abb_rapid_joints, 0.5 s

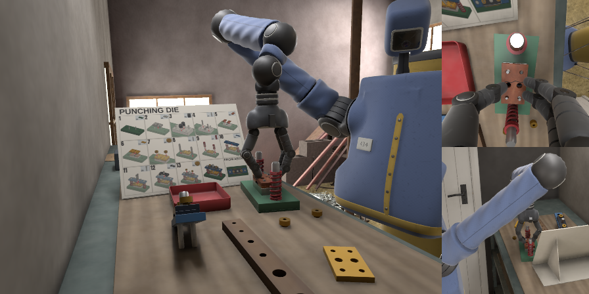R joints 135 25 -110 126 -66 32 29, 555 -32 88, 0 1 -100, -95 32 0, 30, tips 0 -27 177, 15 25 179, -15 25 179. Torso joints 456. Camera 1019 638 281, -43 -89 -15, -90 44 -3
MoveAbsJ [134.8,25.4,-110.4,126.2,-65.6,32.3,29.0], vmax, fine, tool0;
g_MoveTo 29.7;
Set_thumb [0.0,-27.1,177.2];
Set_index [15.2,25.1,178.6];
Set_middle [-15.2,25.0,178.8];
Set_torso [456.4];

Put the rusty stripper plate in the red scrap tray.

MoveAbsJ [135.1,25.5,-110.2,126.2,-65.8,32.5,29.0], vmax, fine, tool0;
g_MoveTo 15.0;
Set_thumb [0.0,4.9,162.2];
Set_index [15.2,0.1,168.6];
Set_middle [-15.2,0.0,168.8];
